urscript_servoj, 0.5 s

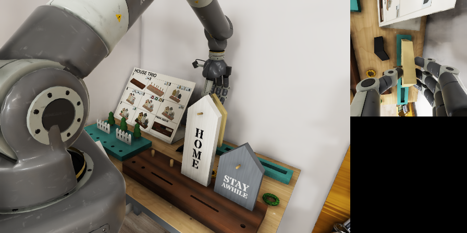R joints -25 46 -4 69 -16 67 -12, 726 265 221, 13 4 -99, 96 24 14, 22, tips 0 -25 176, 30 20 179, 0 20 179, -30 22 178. Torso joints 802. Base. Camera 41 -315 492, 60 71 -38, 78 -62 8
servoj([-0.4285, 0.8056, -0.0759, 1.2059, -0.2721, 1.1659, -0.2033])
rq_move(218)
set_thumb([0.000, -0.025, 0.176])
set_index([0.030, 0.020, 0.179])
set_middle([0.000, 0.020, 0.179])
set_ring([-0.030, 0.022, 0.178])
set_torso([0.802])
set_base([0.000, 0.000, 0.0000])

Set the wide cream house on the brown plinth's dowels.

rq_move(249)
set_thumb([0.000, -0.005, 0.169])
set_index([0.030, 0.007, 0.175])
set_middle([0.000, 0.006, 0.175])
set_ring([-0.030, 0.011, 0.175])
set_base([0.000, 0.000, -0.0001])
